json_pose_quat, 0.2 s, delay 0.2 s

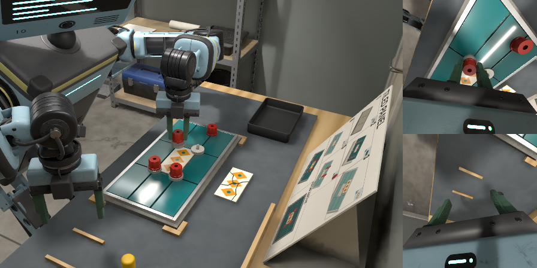R 441 -345 122, 0 0 -100, 82 58 1, 90. L 447 57 68, 0 0 -100, 91 42 0, 30. Base. Camera 873 -727 666, -34 76 -55, 90 44 4
{"right": {"position": [0.441, -0.345, 0.122], "rotation": [0.002, 0.459, 0.888, 0.002], "gripper": 0.090}, "left": {"position": [0.447, 0.057, 0.068], "rotation": [0.001, -0.540, -0.842, 0.000], "gripper": 0.030}, "base": [0.000, 0.000, 0.000]}

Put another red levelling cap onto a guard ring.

{"right": {"position": [0.442, -0.344, 0.123]}, "left": {"position": [0.450, 0.059, 0.066], "gripper": 0.045}}
